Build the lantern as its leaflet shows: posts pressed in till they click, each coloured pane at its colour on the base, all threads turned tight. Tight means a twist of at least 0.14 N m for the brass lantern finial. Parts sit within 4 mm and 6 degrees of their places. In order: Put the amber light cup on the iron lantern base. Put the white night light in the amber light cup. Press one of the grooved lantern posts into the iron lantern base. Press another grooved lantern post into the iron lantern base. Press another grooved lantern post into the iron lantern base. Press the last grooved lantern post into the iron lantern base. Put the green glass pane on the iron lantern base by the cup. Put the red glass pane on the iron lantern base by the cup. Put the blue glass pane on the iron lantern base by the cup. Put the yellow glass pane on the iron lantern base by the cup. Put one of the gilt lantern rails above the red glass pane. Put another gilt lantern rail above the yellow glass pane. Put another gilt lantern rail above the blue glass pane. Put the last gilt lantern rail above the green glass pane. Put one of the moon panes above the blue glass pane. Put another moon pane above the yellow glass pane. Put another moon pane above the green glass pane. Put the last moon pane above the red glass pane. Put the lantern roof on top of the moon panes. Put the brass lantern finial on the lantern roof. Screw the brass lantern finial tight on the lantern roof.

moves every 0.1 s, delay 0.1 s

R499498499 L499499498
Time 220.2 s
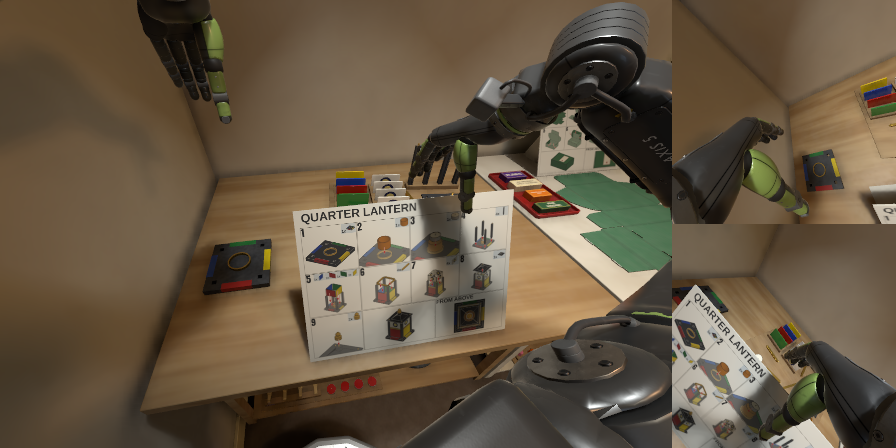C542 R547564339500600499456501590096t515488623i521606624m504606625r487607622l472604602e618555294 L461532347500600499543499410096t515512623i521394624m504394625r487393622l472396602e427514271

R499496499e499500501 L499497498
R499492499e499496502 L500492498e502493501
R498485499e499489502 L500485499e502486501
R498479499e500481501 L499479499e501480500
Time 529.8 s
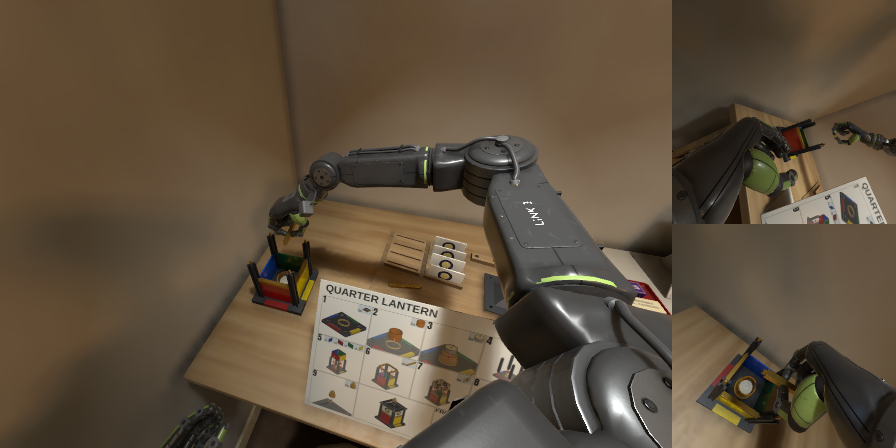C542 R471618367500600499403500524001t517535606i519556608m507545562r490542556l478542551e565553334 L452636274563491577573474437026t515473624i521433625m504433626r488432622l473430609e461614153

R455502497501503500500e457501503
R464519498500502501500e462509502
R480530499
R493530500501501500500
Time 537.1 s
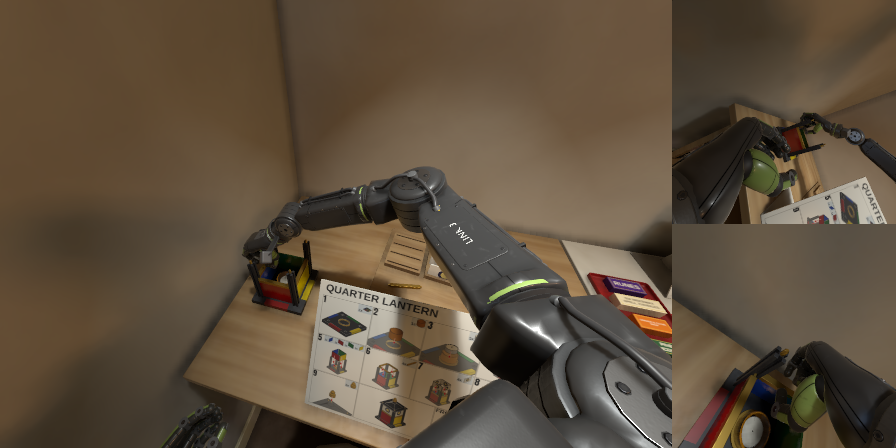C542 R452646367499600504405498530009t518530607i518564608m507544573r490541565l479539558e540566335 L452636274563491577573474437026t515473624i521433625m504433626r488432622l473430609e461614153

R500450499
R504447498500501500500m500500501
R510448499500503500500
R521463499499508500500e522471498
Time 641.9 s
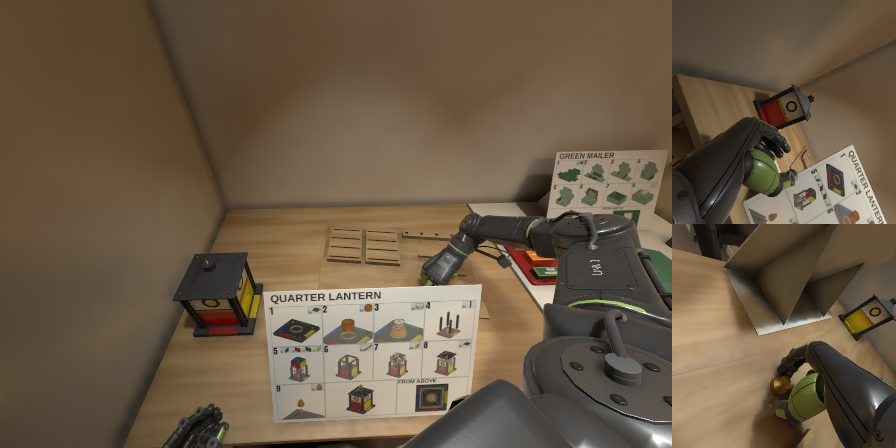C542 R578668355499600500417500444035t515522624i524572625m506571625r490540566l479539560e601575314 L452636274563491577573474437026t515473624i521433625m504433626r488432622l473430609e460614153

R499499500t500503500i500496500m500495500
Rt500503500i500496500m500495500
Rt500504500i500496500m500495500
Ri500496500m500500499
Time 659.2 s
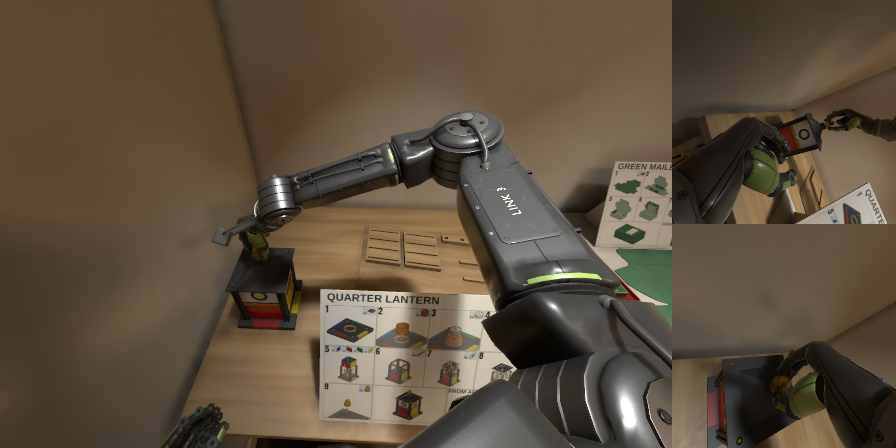C542 R458617351500600500434500575020t515530624i524566625m506564626r490543556l478542551e548545335 L452635274563491577573474437026t515473624i521433625m504433626r488432622l473430609e460614153

R500499498500551500500e457501494
R500498498500552500500
R500498498499552500500e455505489
R501498498499551500500
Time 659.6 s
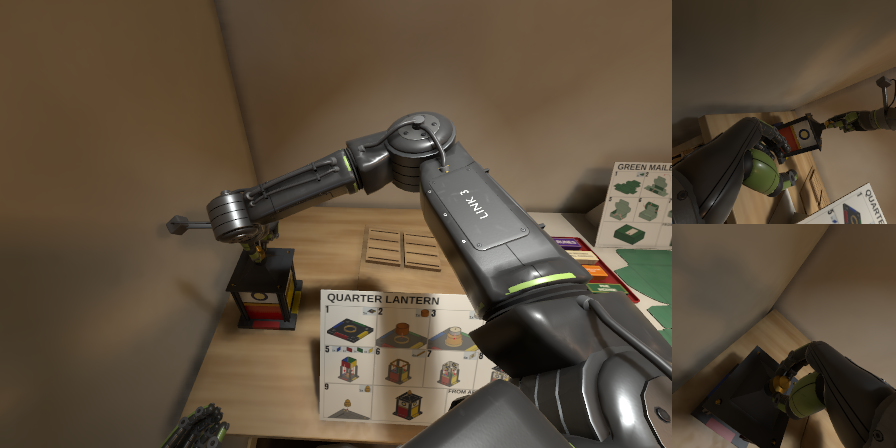C542 R458616351500600500504500600020t514530624i524566625m506564626r490543556l478542551e531545333 L452636274563491577573474437026t515473624i521433625m504433626r488432622l473430609e461614153

R501498497499540499500
R501499497499519499500
R502498499500505500500
hold
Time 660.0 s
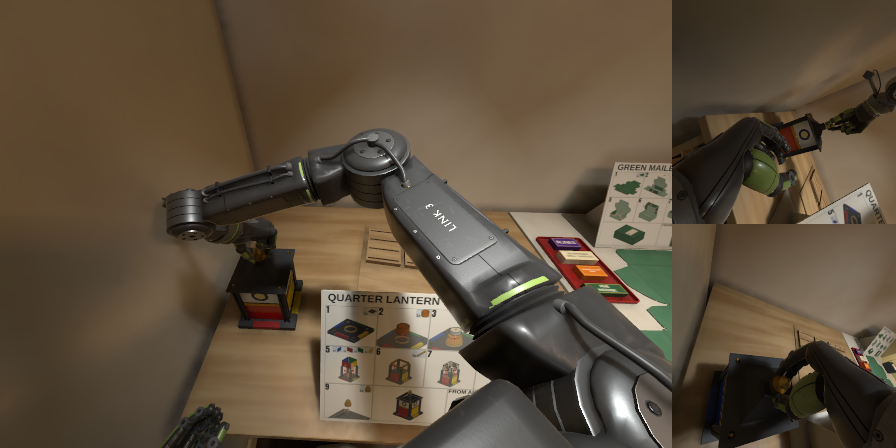C542 R458617350500600500556500583020t514530624i523565625m506564626r490543556l478542551e518549329 L452636274563491577573474437026t515473624i521433625m504433626r488432622l473430609e461614153

hold
R501498499
hold
R501498500500488500500t501504499i500498499m500498499
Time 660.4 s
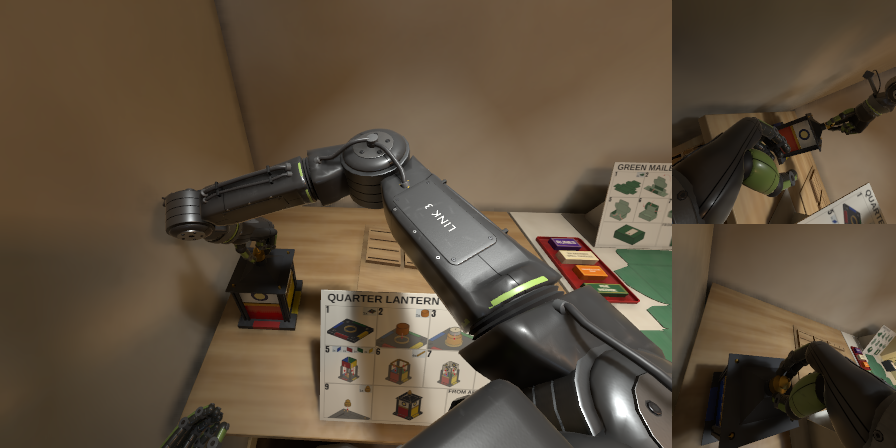C542 R458617350500600500556500583020t514529624i523565625m506564626r490543556l478542551e518549330 L452636274563491577573474437026t515473624i521433625m504433626r488432622l473430609e461614153

R501498501500468500500t501500500i500499500m500499500e524490508
R502498501500454500500t499498500i500502500m500502500
R502498500500450500500t499496500i500504500m500505500e543490511
R502498500500448501500t499496500i500505500m500506500
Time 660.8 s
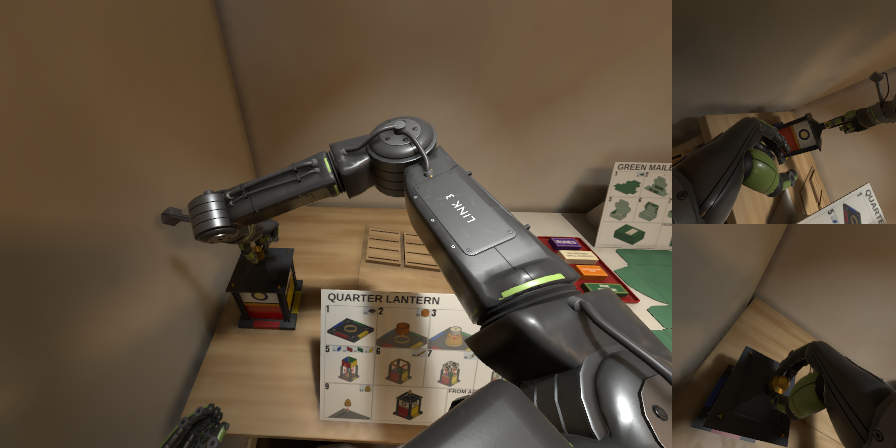C542 R458616351501600500509500600023t515527624i524567625m506564626r490543556l478542551e527546332 L452635274563491577573474437026t515473624i521433625m504433626r488432622l473430609e461614153

R501499500500449501500m500504500e544497507
R500500500500450500500i500501500m500503500r500500503l500498503
R500500500500451500500r500499504l500499503e533501502
R501501500500454501500r500498507l501498506e525497500
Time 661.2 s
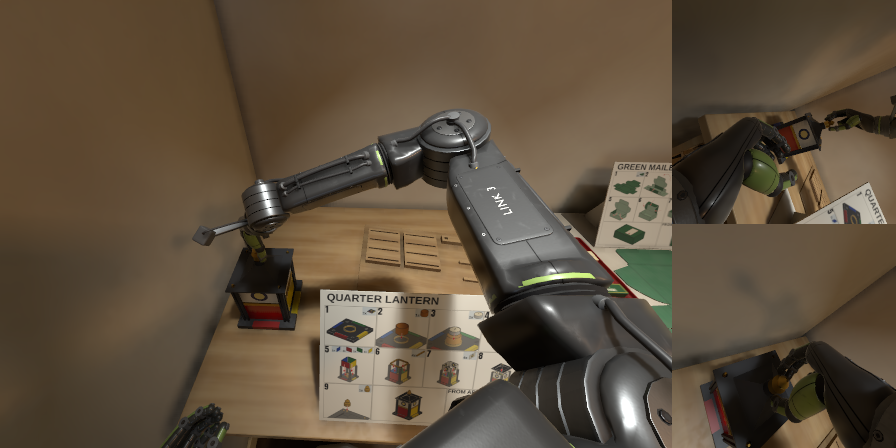C542 R458616351501600500437501578031t514524624i524571625m506570626r490543557l478541552e545544335 L452636274563491577573474437026t515473624i521433625m504433626r488432622l473430609e461614153

R501499501500462501500l500500504
R500498501500468501500t501499500r500500504l500500503
R499499500500470501500r500500502l500500502
R499499501500470500500r500500502e505523503
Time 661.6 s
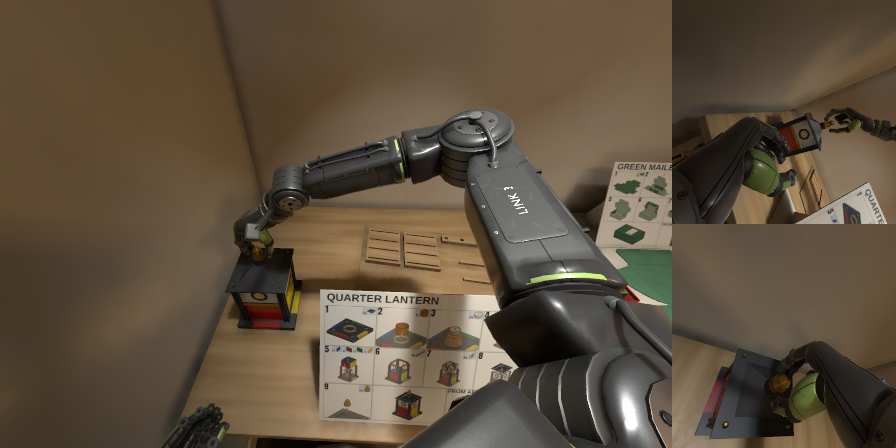C542 R458616351500600500405500532032t515523624i524571625m506571626r490541563l478540557e553544335 L452635274563491577573474437026t515473624i521433625m504433626r488432622l473430609e461614153

R500500501500469500500e501537504
R501500500500468500500r500500502l501500501e497541503
R501500501500464500500r500499501e487540500
R500500500501457499500l500499501
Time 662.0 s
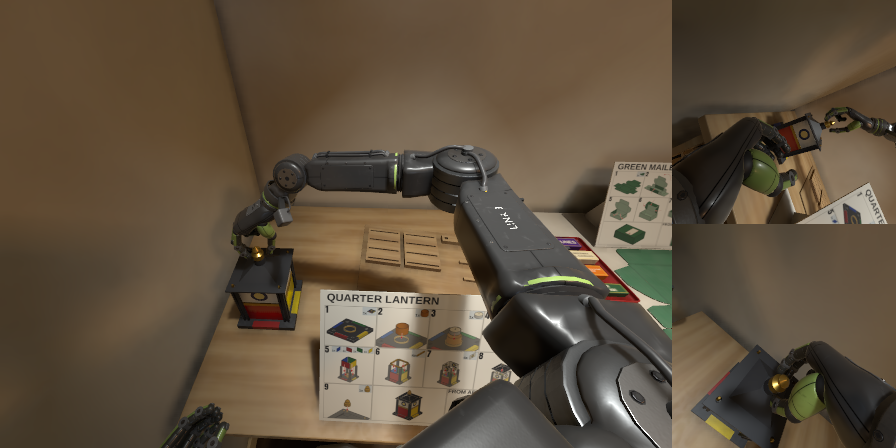C542 R458616351500600500401500485033t515523624i524571625m506571626r490541565l479540559e553557336 L452635274563492577573474437026t515473624i521433625m504433626r488432622l473430609e460613153

R500500499501451500500l500499501
R499501498500449500500
R499500498500451500500
R500499498501454499500e440491484
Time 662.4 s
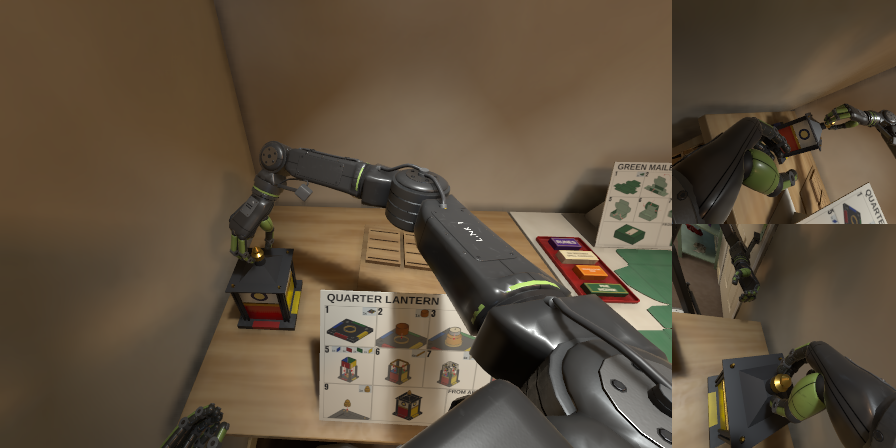C542 R458617352500600500429500430033t515523624i524571625m506571626r490540566l478539560e537567335 L452636274563491577573474437026t515473624i521433625m504433626r488432622l473430609e461614153

R500498499501462499500
R500497499501478499500
R502499499
R503499501
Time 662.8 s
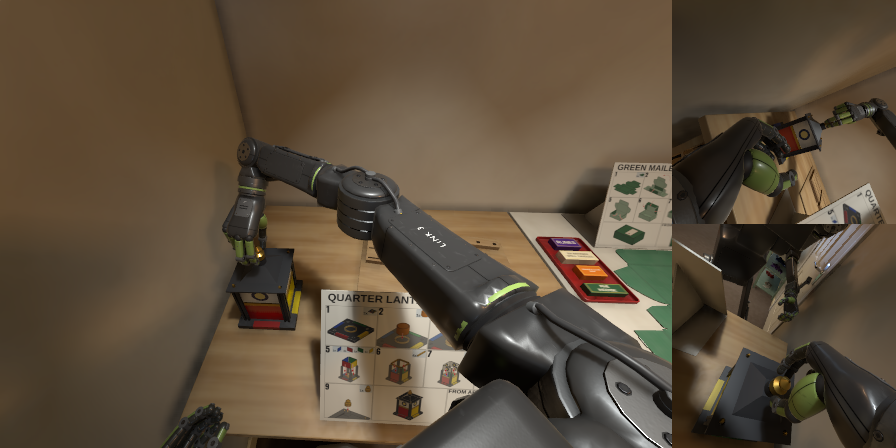C542 R458617351500600499476499403033t515523624i524571625m506571626r490540566l479539560e516565329 L452636274563491577573474437026t515473624i521433625m504433626r488432622l473430609e462614153

hold
hold
hold
Rt500505500i500495500m500494500
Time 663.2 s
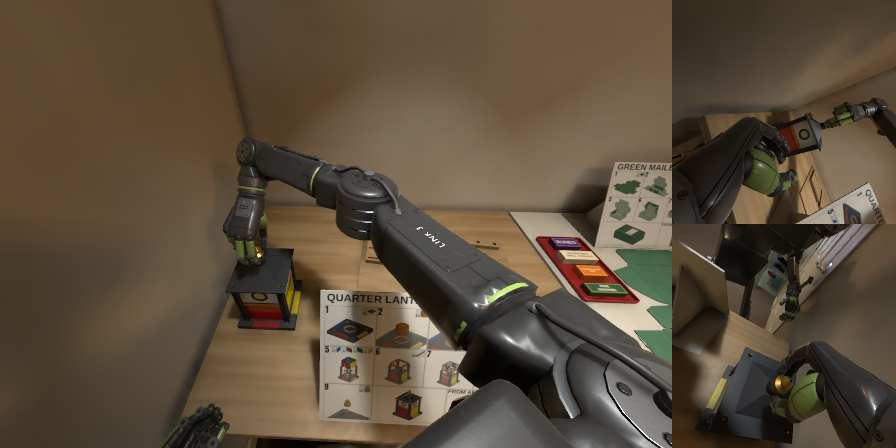C542 R458617351500600500476500403033t515523624i524571625m506571626r490540566l479539560e515564329 L452636274563491577573474437026t515473624i521433625m504433626r488432622l473430609e461614153

hold
Ri500495500
Rt500504500i500495500m500500499
Rt500501500i500499500m500498499
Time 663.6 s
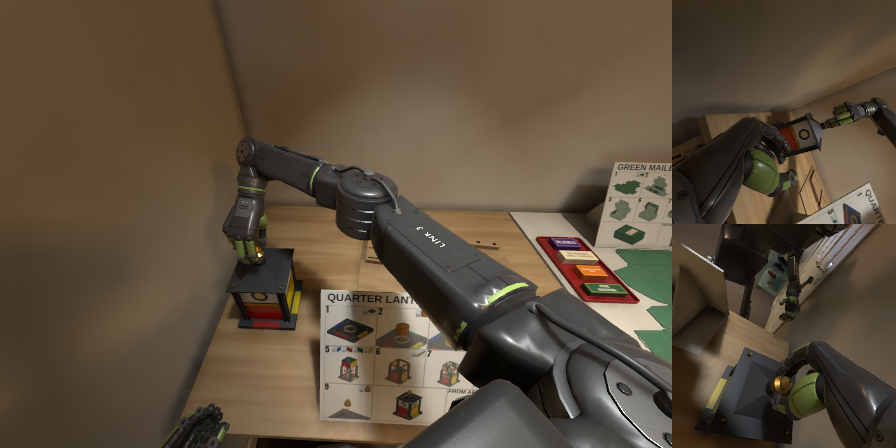C542 R457617351500600500476500403023t515528624i524566626m506566626r490540566l479539560e515564329 L452636274563491577573474437026t515473624i521433625m504433626r488432622l473430609e461614153

Rt500505498i499497499m500496498r500501498l500500498
R501499500501505501500m500495499r500500497l501500497
R501499500501521501500t500506499i499496499m500495499
R502499501500537500500t500507499i500495499m500495499r500500497l501501497e553503518
R503498501499546500500t501508499r500500497
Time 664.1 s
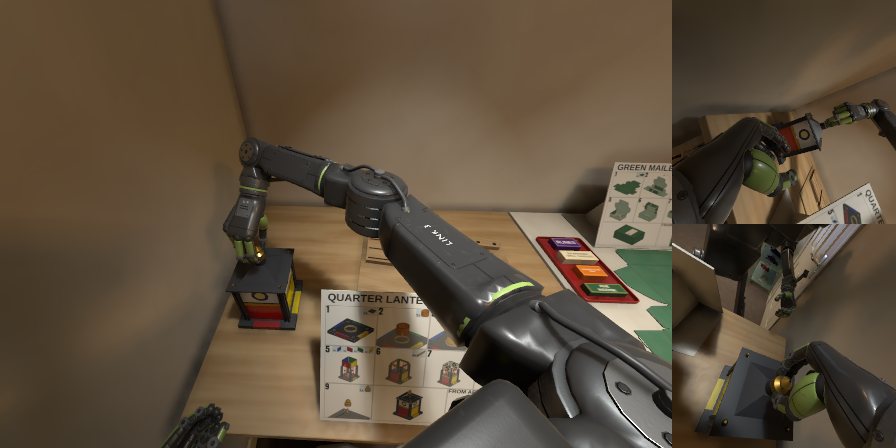C542 R457617351500600501469501405022t515529624i523566625m506565625r490540564l479539557e522565332 L452636274563491577573474437026t515473624i521433625m504433626r488432622l473430609e461614153

R503498501500549501500t501508498i499494498m500494498l500500498
R502498500500549501500t502507498r500500497l500500498e552495507
R502498500500547501500l500500498e544484503
R501498500500543502500r500501497l500501498
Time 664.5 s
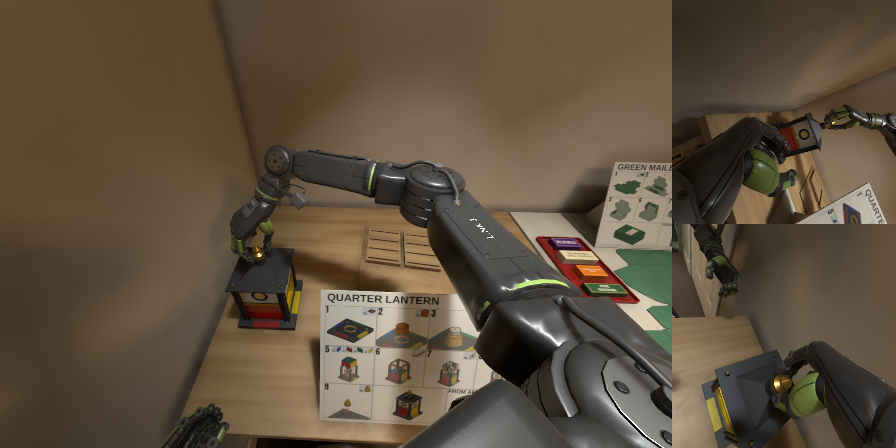C542 R458617351501600500412501453020t515530624i524566625m506566626r490540560l479540554e545565336 L452636274563491577573474437026t515473624i521433625m504433626r488432622l473430609e461614153

R501498500500538502500e521477500 Le501500501
R501498499500535501500
R501498499500534501500t500508498r500501499l500501499
R500498499500533500500e499476498
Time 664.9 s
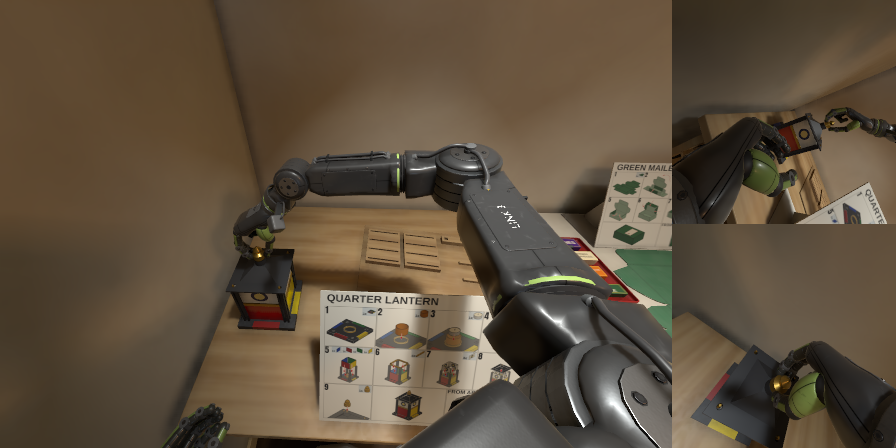C542 R458617351501600500401501510020t516530624i524566625m506565625r490541558l478540552e555556336 L452636274563491577573474437026t515473624i521433625m504433626r488432622l473430609e461614153

R500498499499532500500
R501498499500533500500t500505499i499496500m500496499r499501499l500501499
R501498499500537500500
R501498499500542501500i500496499e476494499
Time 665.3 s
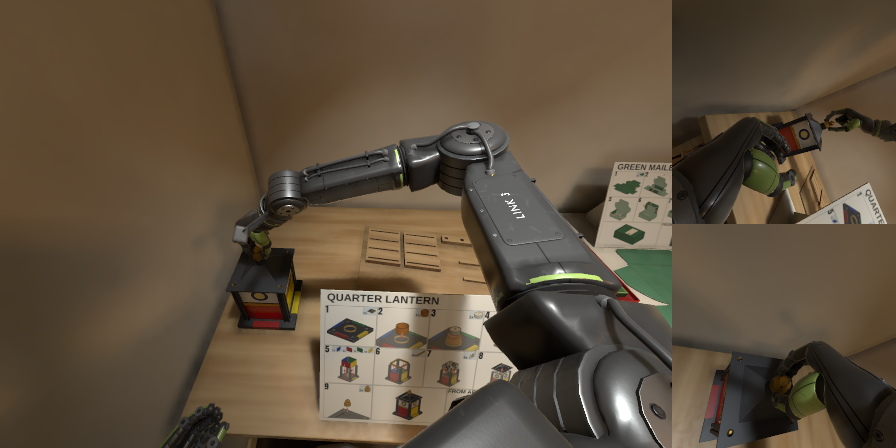C542 R458617351501600500417501556021t515530624i524566625m506565625r490542557l478542552e553548336 L452636274563491577573474437026t515473624i521433625m504433626r488432622l473430609e461614153

R501498499500546501500r500501500l501499501
R500498499500549500500
R500498498499551500500e456502494
R501498498499551500500t501507498i499496499
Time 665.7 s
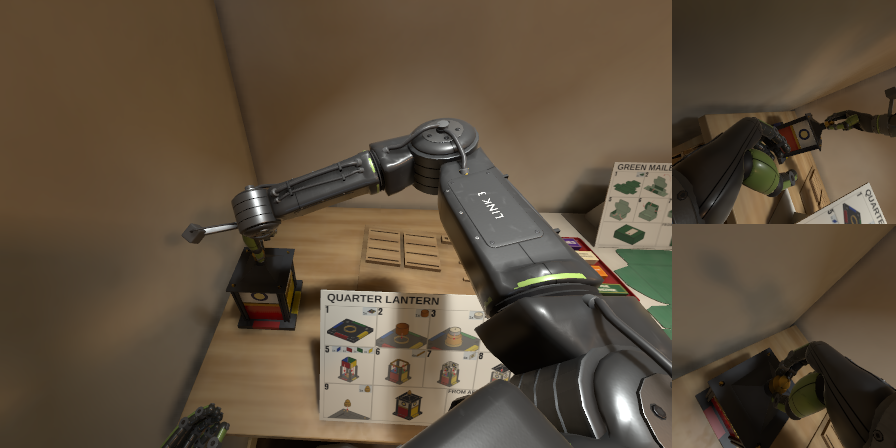C542 R458617351500600500471500596021t515529624i524565625m507564626r490543557l478541552e540548335 L452636274563491577573474437026t515473624i521433625m504433626r488432622l473430609e461614153

R501498498500552499500t502508498e454506488
R501499497500550499500t502509498i499495499m499495498l500501499
R501498497500533500500
R501498498500513500500t501507498i499496499m500496498r500500499
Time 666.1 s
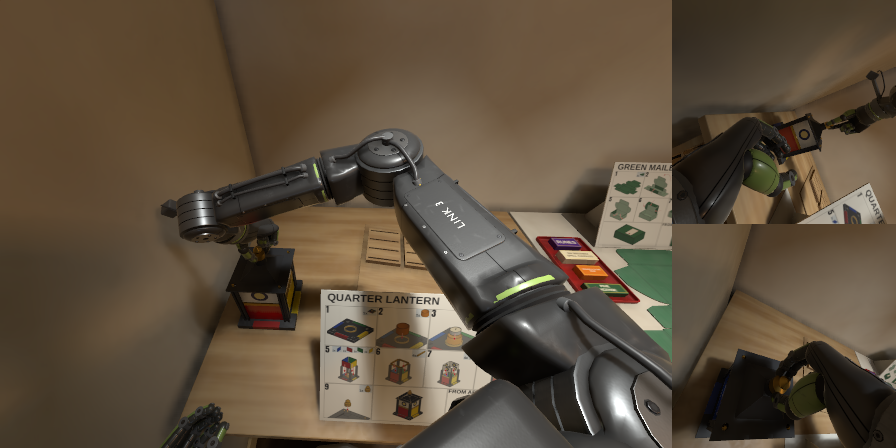C542 R458617350500600500546500589021t515529624i524565625m506564626r490543557l478541552e521551331 L452635274563491577573474437026t515473624i521433625m504433626r488432622l473430609e461614153

Rt501506499m500497499
hold
Ri499497499m500498499r500500501l500499501
hold
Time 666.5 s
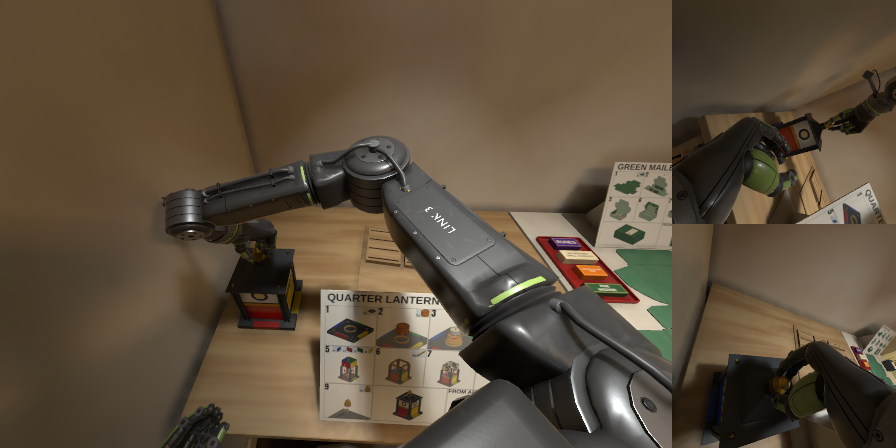C542 R458617350500600500556500583021t516529624i524565625m506564625r490543556l478542551e519552330 L452635274563491577573474437026t515473624i521433625m504433626r488432622l473430609e461614153

R502498500500499500500t501506498
R502498500500483500500t500502500i500499500m500499500
R502498501500462500500t500499500i500501500m500501500r500500499l500501499e529489510
R502498501500451500500t500497500i500503500m500503500
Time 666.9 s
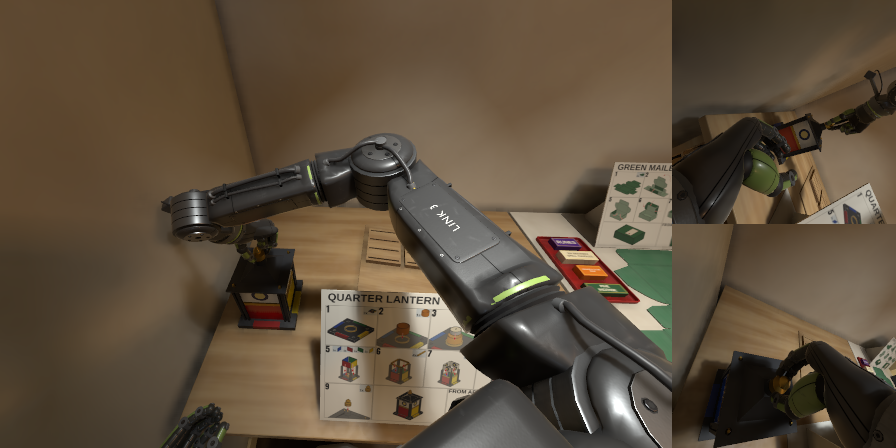C542 R458617350500600500540500592022t516528625i524566625m506564625r490543557l478541552e521551331 L452636274563491577573474437026t515473624i521433625m504433626r488432622l473430609e461614153

R502499500500449500500t500496500i500505500m500505500e542491510
R501499500500449501500t499496500i500505500m500506500r500498502l501498502
R500499500500449501500t499497500i500502500m500504500r500499504l500499503
R500499501500449501500l501498505e539499503
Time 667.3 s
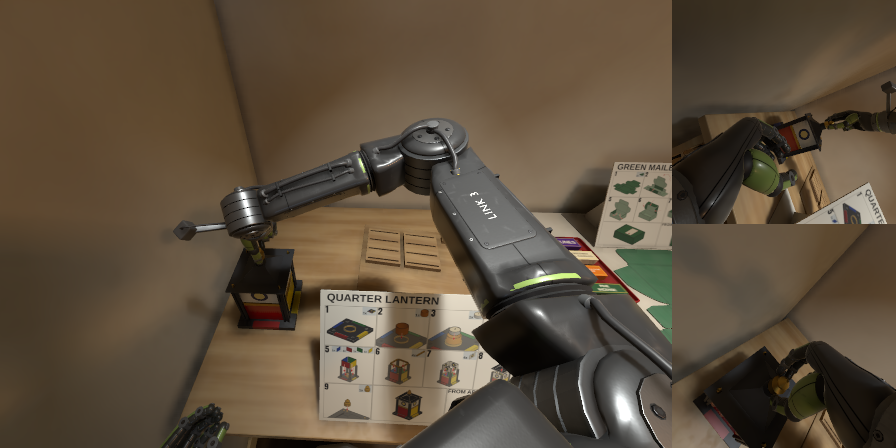C542 R458617351501600500465501594031t516524625i524571625m506570625r490541557l478541552e539547335 L452636274563491577573474437026t515473624i521433625m504433626r488432622l473430609e461614153

R501500501500450500500r500499507
R500499500500457501500r500499505e522497500
R500499500500464501500r500499505l501499503
R499498501500468501500
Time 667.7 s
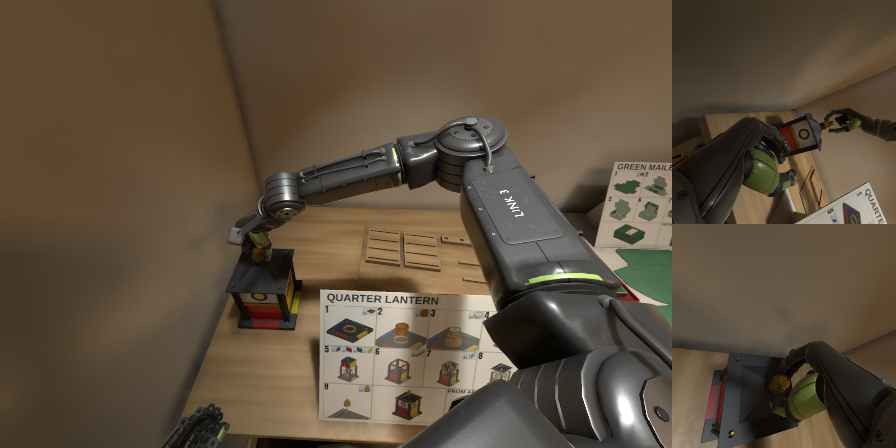C542 R458617351501600500413501550033t515523625i524570625m506571625r490540564l478540556e552547336 L452636274563491577573474437026t515473624i521433625m504433626r488432622l473430609e461614153

R500500501500469501500l500500502
R500499500500469501500l500500502e504526502
R500499500500468500500l500500501e499537503
R500500500501466500500e490541501
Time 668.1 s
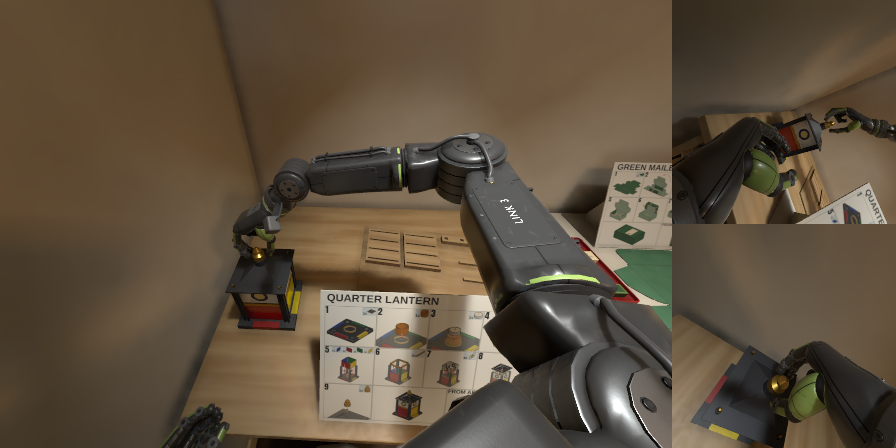C542 R458617351500600500400500505033t515523625i524570625m506571625r490540566l479539559e555553336 L452636274563491577573474437026t515473624i521433625m504433626r488432622l473430609e461614153

R500500500501459500500e478537499
R501501500500453499500
R500500499500450499500
R499499499501450500500
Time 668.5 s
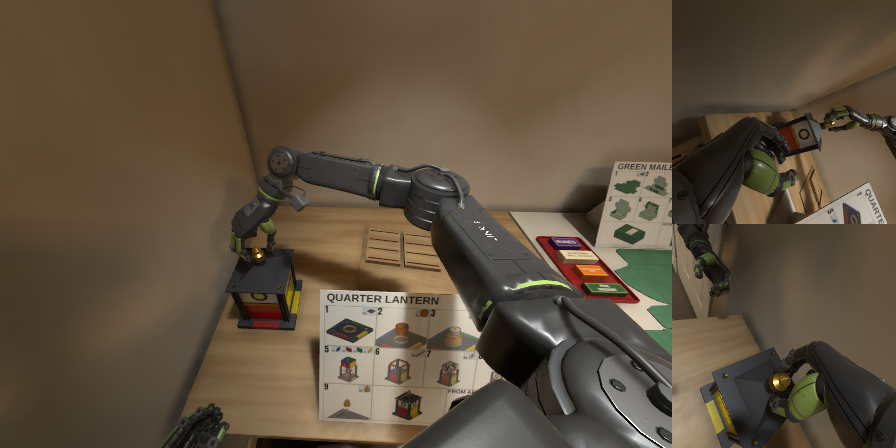C542 R458617352500600500417500444033t515523625i524571626m506571625r490540566l479539559e545567336 L452635274563492577573474437026t515473624i521433625m504433626r488432622l473430609e461614153

R499499498501452500500e441492487
R500499498501456500500
R501498499501470499500
R501498499501487499500
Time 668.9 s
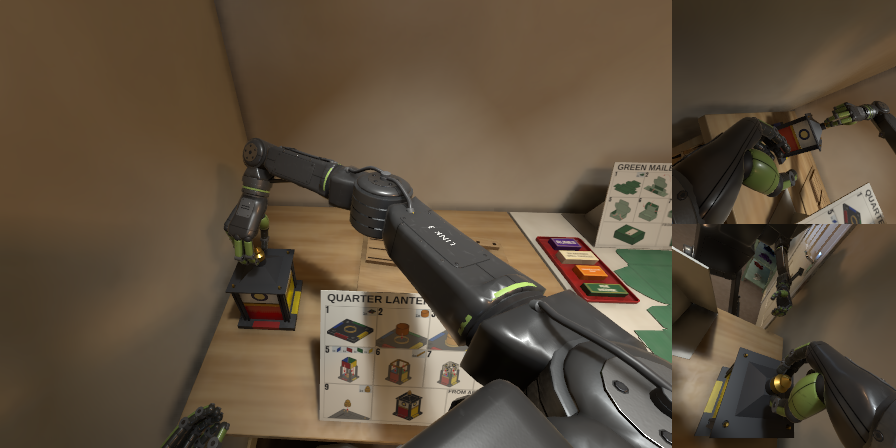C542 R457617351499600499465499406033t515523625i524570625m506571625r490540566l479539559e521566331 L452636274563491577573474437026t515473624i521433625m504433626r488432622l473430609e461614153

hold
hold
hold
hold
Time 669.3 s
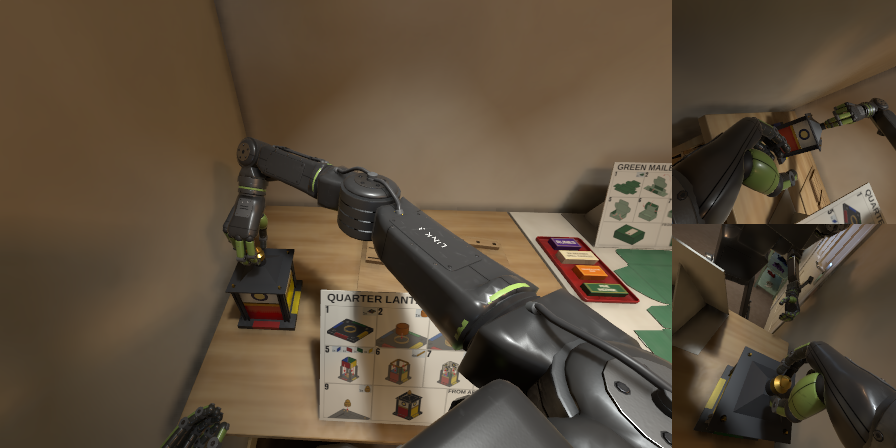C542 R457617351499600500476500403033t515523625i524570625m506571625r490540566l479539559e516565329 L452636274563491577573474437026t515473624i521433625m504433626r488432622l473430609e461614153

R501500500
hold
R501499500
hold
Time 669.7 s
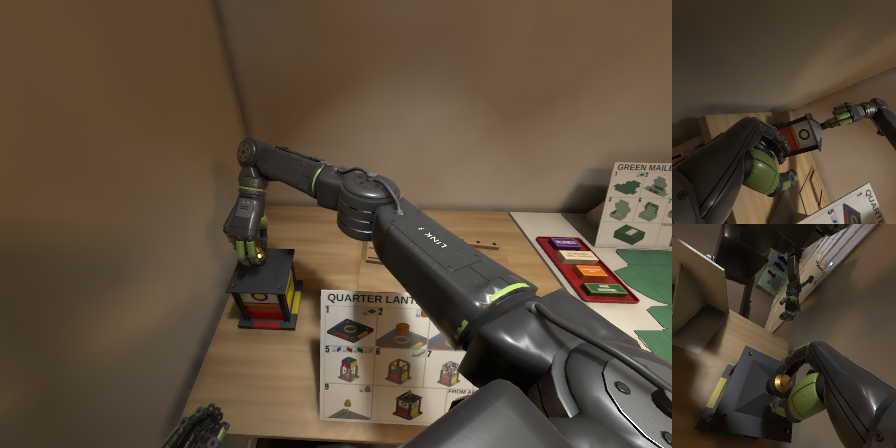C542 R458617351500600500475500403033t515523625i524570625m506571625r490540566l479539559e516565329 L452636274563491577573474437026t515473624i521433625m504433626r488432622l473430609e461614153

hold
Rt500503500i500497500m500497500
Rt500506500i500495500m500495500
Ri500495500m500495500
Rt500505500i500500499m500499500
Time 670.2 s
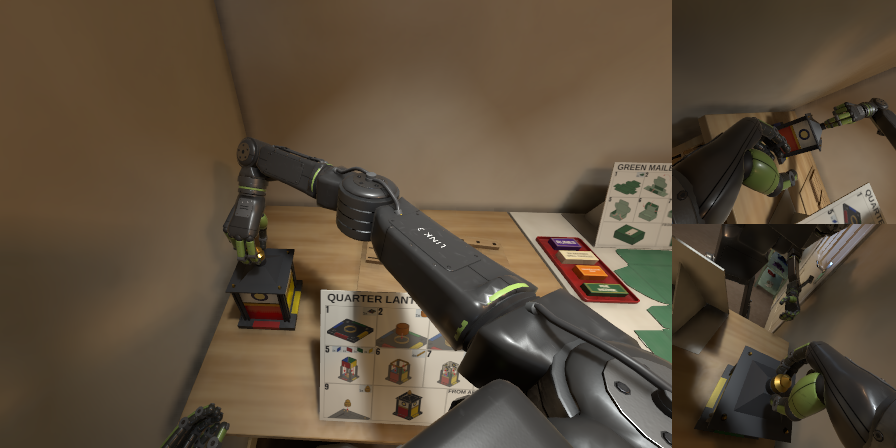C542 R458617351500600500475500403027t515526625i524569626m506568626r490540566l479539559e516565329 L452636274563491577573474437026t515473624i521433625m504433626r488432622l473430609e461614153

Rt500502499i499498499m500499499
Rt500505498i499496499m500497498r500500498l500501498
Rt500507497i499494499m500495498r500500497l501500497
R501499500500513500500t500506498m500496499
R501499500500530500500r500500497l501501498e545504517
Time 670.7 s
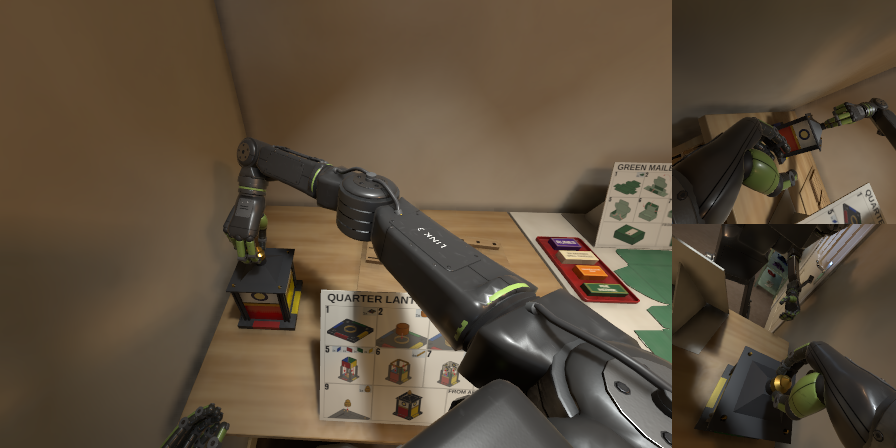C542 R457617352500600500473500404021t515530623i524567625m506566625r490540564l479539557e516565329 L452636274563491577573474437026t515473624i521433625m504433626r488432622l473430609e461614153

R502498500500541500500t501506499r500500497l501500498
R503498500500548501500t502507499m500497499l500500498
R502498500500550501500r500500497l500500498e559496509
R501497500500550501500t502506499i499495499m500496499l500500498
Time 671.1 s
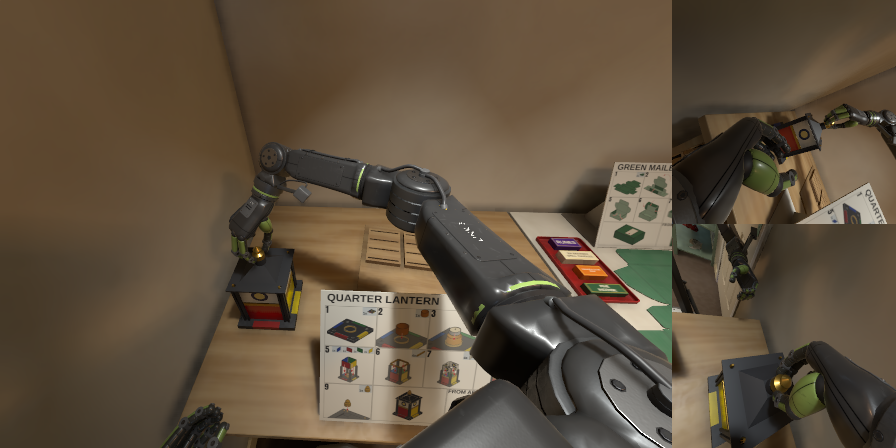C542 R458617352501600500421501439020t515531623i524567625m506566625r490540561l479539555e538567335 L452636274563491577573474437026t515473624i521433625m504433626r488432622l473430609e461614153

R500497500500547502500i499494499r500501497l500501498e537474503
R500497499500541502500l500501498e524459500
R501497499500535501500t501507498i499493499m500496499r500501498e512458498
R500498499500531501500
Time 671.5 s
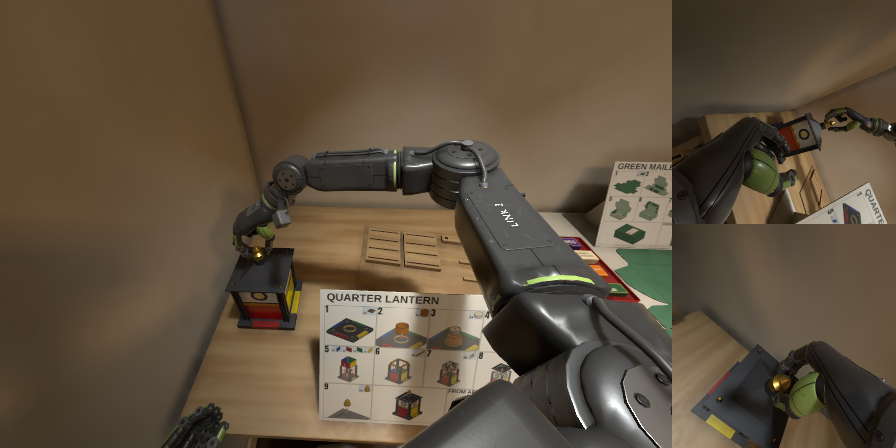C542 R458617352501600500400501500020t515531624i524567625m506565625r490541558l479541552e553556336 L452635274563491577573474437026t515473624i521433625m504433626r488432622l473430609e461613153

R500498499500530501500t501508498r499501499l500501499
R500498498499530500500
R500498499499531500500
R500498499500534500500r500501499
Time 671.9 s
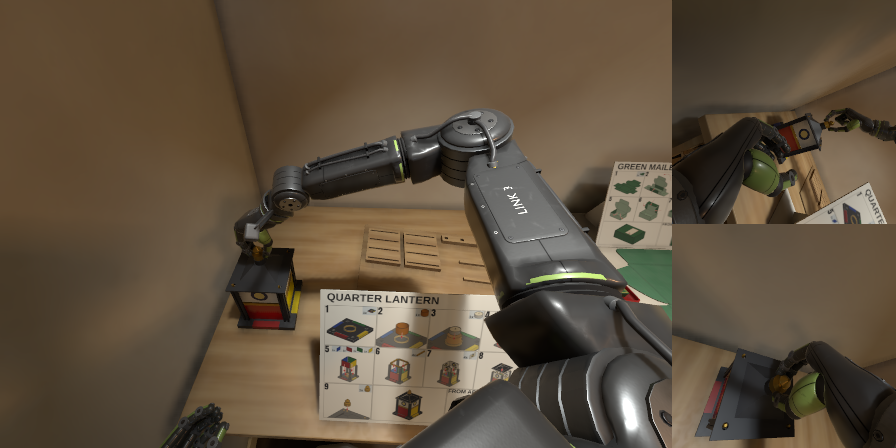C542 R458617351501600500410501544020t515530624i524566626m507564625r490541557l478542551e553544335 L452635274563491577573474437026t515473624i521433625m504433626r488432622l473430609e461614153

R500498499500540500500
R500498499500545500500
R500498498500548500500
R500498498500550500500e460500495
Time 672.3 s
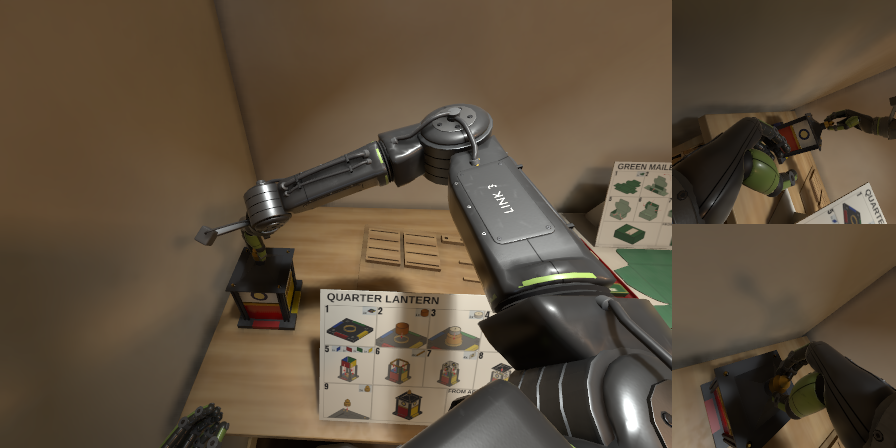C542 R458617351501600500452501588020t515530624i524566626m507564625r490542556l478542551e545543335 L452635274563491577573474437026t515473624i521433625m504433626r488432622l473430609e461614153

R500498499500552500500
R500498499500551500500e456505490
R501498498500552500500
R501498498499546500500t503509497m499498499r500501500
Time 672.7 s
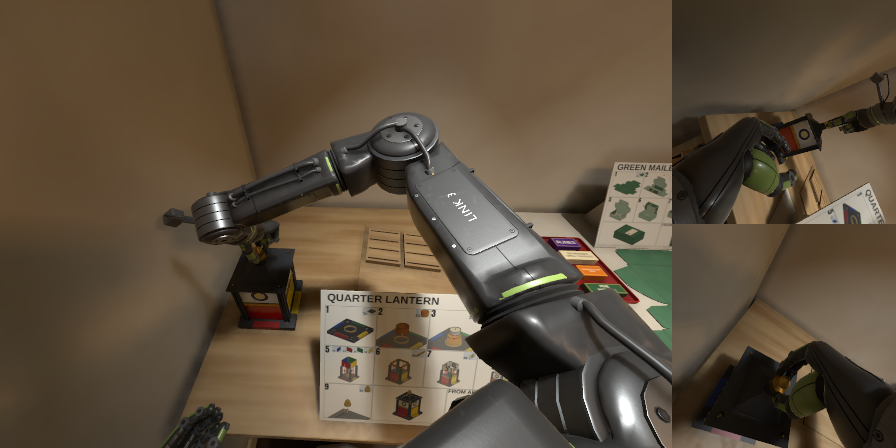C542 R458617351500600500526500597020t515530624i524565626m507564625r490542556l478542551e527545332 L452636274563491577573474437026t515473624i521433625m504433626r488432622l473430609e461614153

R501499498499526499500
hold
R502498499500501500500
hold
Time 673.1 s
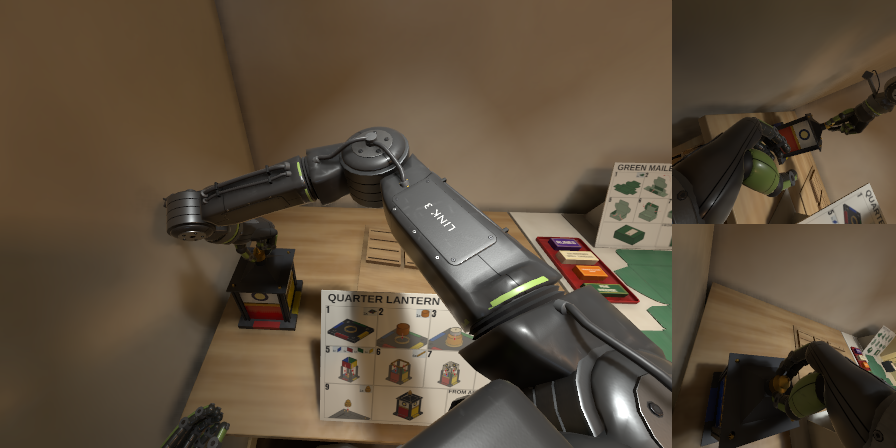C542 R458617350500600500556500583020t515530624i524566626m506564625r490543556l478542551e518548329 L452636274563491577573474437026t515473624i521433625m504433626r488432622l473430609e462614153

hold
R501498500500478500500t502508498i499495498e516490505
R501498501500457500500t501504499i500498499m500499500
R502498501500449500500t499499500i500501500m500501500
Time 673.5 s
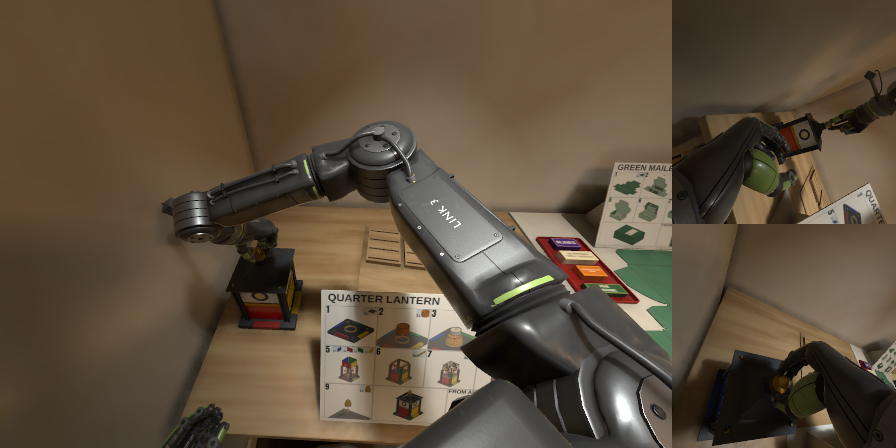C542 R458617351501600500545500589020t516530624i523566626m506564625r490543556l478542551e521547330 L452636274563491577573474437026t515473624i521433625m504433626r488432622l473430609e462614153

R502498501500449501500t499497500i500502500m500503500e544490510
R501498500500449501500t499496500i500504500m500505500
R501499500500449500500
R501499500500450500500e539502504
